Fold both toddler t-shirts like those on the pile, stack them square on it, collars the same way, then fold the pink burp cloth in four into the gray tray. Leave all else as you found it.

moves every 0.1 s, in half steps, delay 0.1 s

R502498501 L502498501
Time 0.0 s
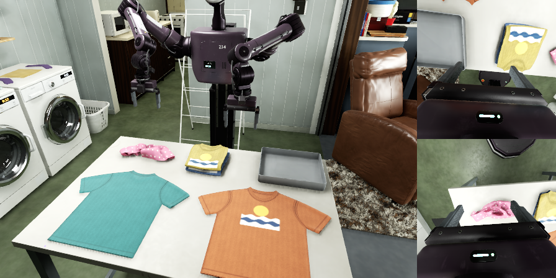C530 R421628554500600500598500478110e401526620 L529628498500600500402500522110e582539548

hold
R499498502
R493496502496498499500 L502500504
R487492502494496498500
R485492503495496496500
R482492503494494495500
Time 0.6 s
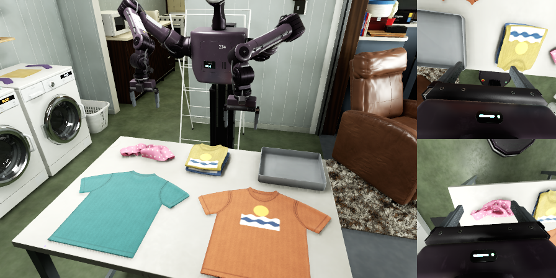C530 R419627554502600497598497480110e399527623 L529628498500600500402500522110e583539548

R479492503490492494500
R476490503487490494500
R476492503487488494500
R476494503485486493500
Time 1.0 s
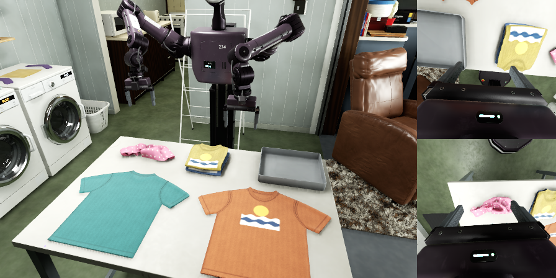C530 R413626554508599489599491488110e395531632 L529628498500600500402500522110e583539548

R480496501482484490500
R484498500481482489500
R490502499479480490500e473552540
R497506497478476489500e473562537
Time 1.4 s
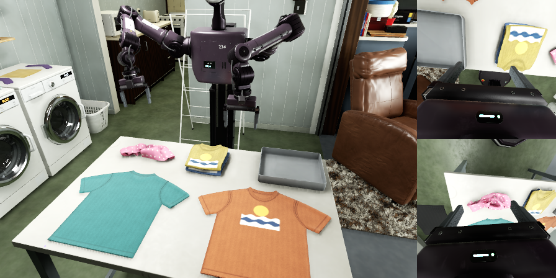C530 R410626553517596478599483502110e389541643 L529628498500600500402500522110e582539548

R505510491475474489500
R512514486474474491500e478574526
R520518483472472492500e478588516
R530524478472472492500e482592506
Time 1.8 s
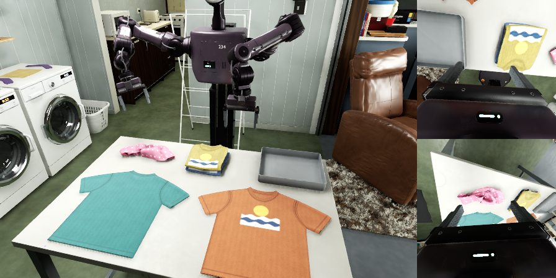C530 R411629551531589465594477525110e384558650 L529628498500600500402500522110e582539548

R536528473474472493500e484592497
R545532470476472495500
R556536466477472496500e492604469
R567538463480472499500e500604457
